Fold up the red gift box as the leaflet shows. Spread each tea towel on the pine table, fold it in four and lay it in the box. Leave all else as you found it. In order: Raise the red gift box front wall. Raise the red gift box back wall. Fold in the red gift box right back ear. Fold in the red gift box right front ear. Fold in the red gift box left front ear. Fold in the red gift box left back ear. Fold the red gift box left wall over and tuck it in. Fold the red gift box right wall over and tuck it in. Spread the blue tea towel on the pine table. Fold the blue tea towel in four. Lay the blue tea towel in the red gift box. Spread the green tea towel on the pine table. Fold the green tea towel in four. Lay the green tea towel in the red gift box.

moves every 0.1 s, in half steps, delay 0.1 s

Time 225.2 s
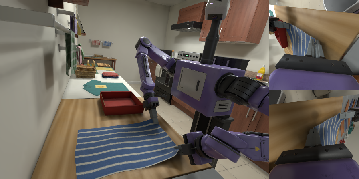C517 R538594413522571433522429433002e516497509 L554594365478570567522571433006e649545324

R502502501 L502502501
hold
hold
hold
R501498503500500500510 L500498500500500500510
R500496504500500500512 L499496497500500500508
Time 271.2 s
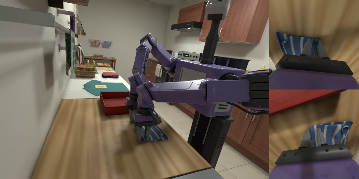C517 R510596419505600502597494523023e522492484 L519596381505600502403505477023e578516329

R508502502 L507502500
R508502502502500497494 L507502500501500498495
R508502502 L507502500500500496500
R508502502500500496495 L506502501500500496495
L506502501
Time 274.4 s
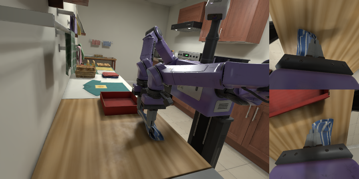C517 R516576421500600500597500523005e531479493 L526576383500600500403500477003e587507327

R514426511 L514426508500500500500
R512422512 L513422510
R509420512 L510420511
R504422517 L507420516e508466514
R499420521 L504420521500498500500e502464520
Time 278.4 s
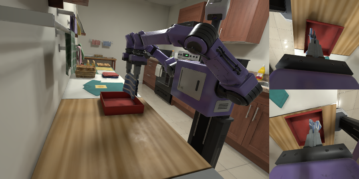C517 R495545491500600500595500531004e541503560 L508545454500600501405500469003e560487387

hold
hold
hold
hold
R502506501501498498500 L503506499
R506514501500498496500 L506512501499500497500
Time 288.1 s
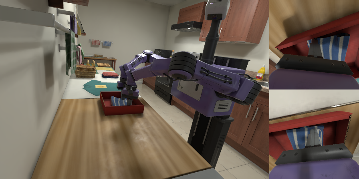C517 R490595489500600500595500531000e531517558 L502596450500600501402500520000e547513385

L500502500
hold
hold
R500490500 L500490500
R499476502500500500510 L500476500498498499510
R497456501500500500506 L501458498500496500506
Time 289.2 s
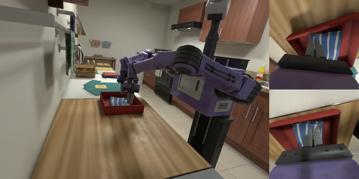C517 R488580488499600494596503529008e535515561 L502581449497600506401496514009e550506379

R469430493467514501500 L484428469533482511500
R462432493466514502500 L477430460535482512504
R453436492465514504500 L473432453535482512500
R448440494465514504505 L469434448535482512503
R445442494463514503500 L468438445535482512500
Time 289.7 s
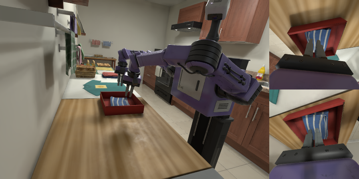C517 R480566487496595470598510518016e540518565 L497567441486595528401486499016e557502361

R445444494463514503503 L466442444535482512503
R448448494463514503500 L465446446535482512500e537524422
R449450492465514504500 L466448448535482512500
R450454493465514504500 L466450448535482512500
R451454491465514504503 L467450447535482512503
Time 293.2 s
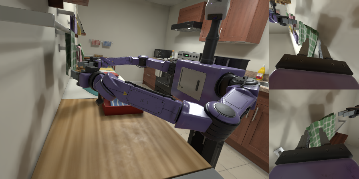C517 R422535464457500410590500457035e522527549 L442533398427500568432500427034e563545342

R489500477500494500500 L480496521500518500500
R489500479 L481496519500516500500
R490500482500496500500 L482496517500514500500
R493500481 L485498517
R492500483 L487500518
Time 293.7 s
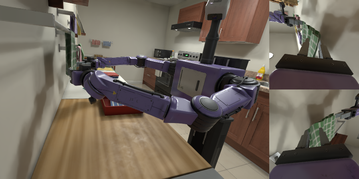C517 R420535460460500408592500460035e518527544 L438532402435500576424500435034e556543350

R493500481 L488500516
R493500481 L488500516
R494500487
hold
L499498502
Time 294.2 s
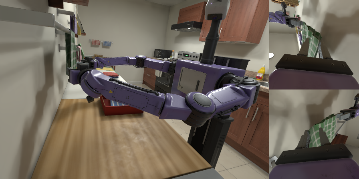C517 R418536457460500408592500460035e516527542 L435532405435500576424500435034e554543354

hold
hold
L500500500
R499500497 L499500502
R498500492 L499500509
R497498486 L497500512
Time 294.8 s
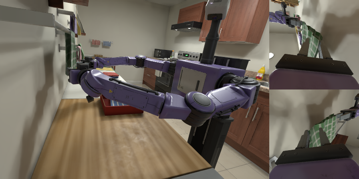C517 R418536457460500408592500460035e516527541 L435532405435500576424500435034e554543354

R495498481 L494500517
R495500481 L491500518
R495500478 L488500519
R494500482 L491500515
hold
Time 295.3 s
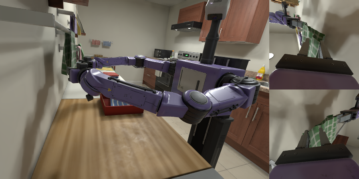C517 R417536453460500408592500460035e515528538 L434532409435500576424500435034e552542357

hold
hold
R501498498500500500494 L500500500500500500492
hold
hold
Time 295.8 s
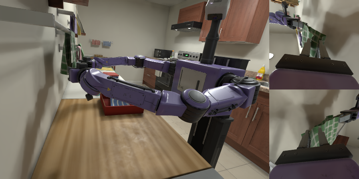C517 R417535452460500408592500460029e514527538 L433532409435500576424500435026e552542358

hold
R502500501500500500493 L500498500500500500493
hold
hold
hold
R500500500500500500492 L499500497500500500494
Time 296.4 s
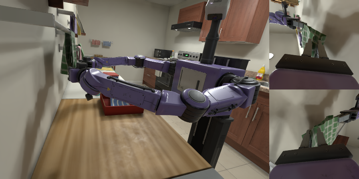C517 R417535452460500408592500460022e515527538 L433532409435500576424500435019e552542358

hold
hold
L500500500
R501500498500500500495 L500500500500500500495
hold
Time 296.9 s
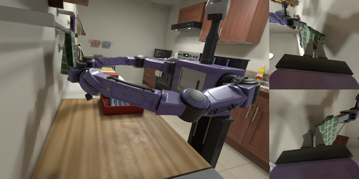C517 R417535452460500408592500460008e515528538 L433532409435500576424500435011e552542358

R501500498500500500497
hold
L500500500500500500495
hold
hold
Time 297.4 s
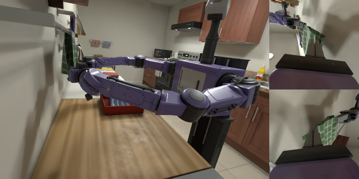C517 R417536452460500408592500460007e515528538 L433532409435500576424500435006e551542358

hold
hold
hold
hold
hold
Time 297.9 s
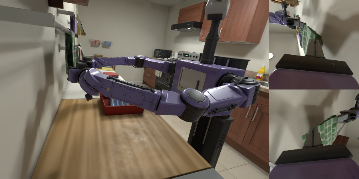C517 R417536452460500408592500460007e515528538 L433532409435500576424500435006e551542358

hold
L498500499500500500490
hold
hold
L500498500
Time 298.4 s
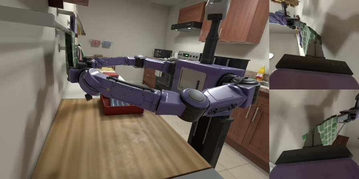C517 R417536452460500408592500460007e515528538 L433532409435500576424500435006e551541359

hold
hold
hold
hold
hold
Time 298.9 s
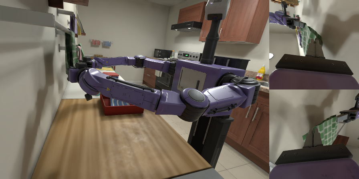C517 R417536452460500408592500460007e515528538 L433532409435500576424500435005e551541359

hold
hold
hold
hold
hold
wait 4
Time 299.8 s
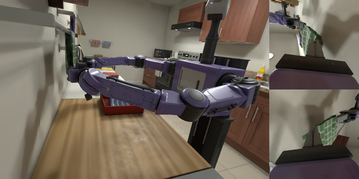C517 R417536452460500408592500460007e515528538 L433532409435500576424500435005e551541359

hold
hold
hold
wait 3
R510494504502500497500 L509496501502500497500e506508490
R519488507502498492500 L518494504502500492500
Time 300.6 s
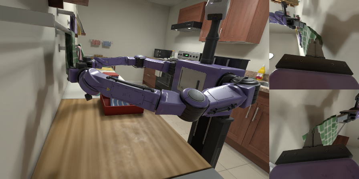C517 R417535452460501408592500460007e515527538 L433532409435500576424500435005e551542358

R533480511503498488500 L532488508503500488500
R545476514505498484500e525472539 L543484510505500484500
R555470517506498478500e533466546 L553478514506500478500
R562464522509496475500 L559474515509500475500
R566460522510496473500 L565470517510502473500
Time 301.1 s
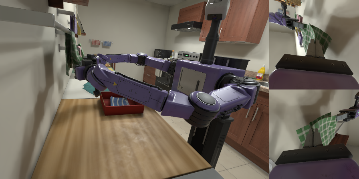C517 R426530455462508408591490461007e520521546 L441529411435505576425512435005e557539348

R567458520510496473500 L568470516510502473500
R567458520508496472500 L569468514510502473500
R566456519507496474500 L567462513509502475500
R567456518507494474500 L565458512509500475500
R566454515507494476500 L566456510506500475500
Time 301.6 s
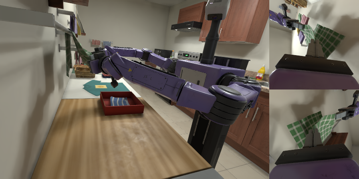C517 R439522459467520408589475462007e529512554 L455522414437511577428530437005e565529338

R567452513509494475500 L566452510506500475500
R565452512509496475500 L569450510507502476500
R565452512507496474500 L567450509507502476500
R565452512506496475500 L569450507507502476500e543448480
R566450510504494479500 L567450506506500478500e542454481
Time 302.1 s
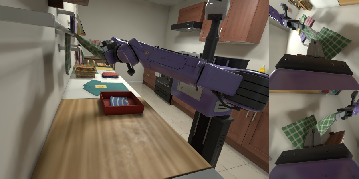C517 R453512462474530408585461463006e537507558 L468512416440518578435545439005e574516332

R565450509503494480500 L569450507505500480500e544458482
R566450508502494482500 L569450507505500484500e544458485
R567448506502494485500e521502515 L568450504504502486500
R568448504502492485500e515510514 L567450501504502486500
R567450501501492484500e510514514 L567450501504502486500
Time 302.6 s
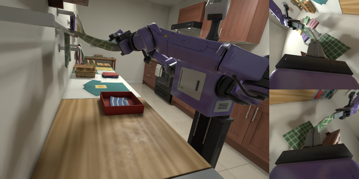C517 R467501463481534408581451466007e542506562 L482501417442522578441555441005e583507329

R568452500501494484500e509514512 L568452500504500486500
R568454500499494486500e507514511 L569454498504500486500
R570458496498494487500e507516511 L570458496503500488500
R571462495497492489500e505518510 L571462495502498489500
R572466490496492491500e506516509 L572466493501498491500
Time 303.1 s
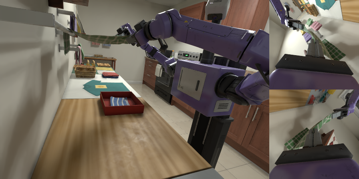C517 R481492463489535407577443470006e544509564 L497492417444525579446561442005e593501327

R571468487496492491500e506514509 L573468489498496492500
R573470484495492492500e506514509 L573470484497496493500
R574472482495492492500e507508507 L575470481497496493500
R570476482496492495500e507508507 L570476482
R563480482496494495500 L563482482499498494500
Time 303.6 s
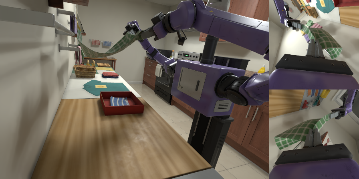C517 R495486460496532406575438475007e545512566 L512486414443529577451563440005e606500324

R550486484498494496500 L549488485498498496500
R536490487498496496500 L535490489498498496500
R521494492 L520494494
hold
hold
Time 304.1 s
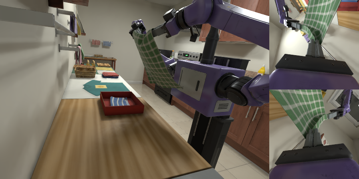C517 R503484458499531405574437478007e546512567 L519484411442531576453563438005e611501323

R500500500
hold
hold
hold
hold
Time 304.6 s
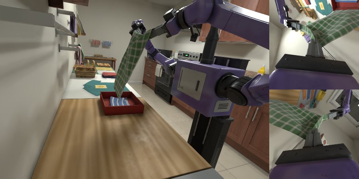C517 R503484458499531405574436478006e546512567 L519484411442531576453563438005e611501323

hold
hold
hold
hold
hold
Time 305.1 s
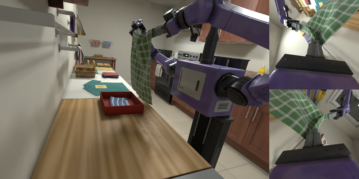C517 R503484458499531405574436478006e546512567 L519484411442531576453563438005e611501323

hold
hold
hold
hold
hold
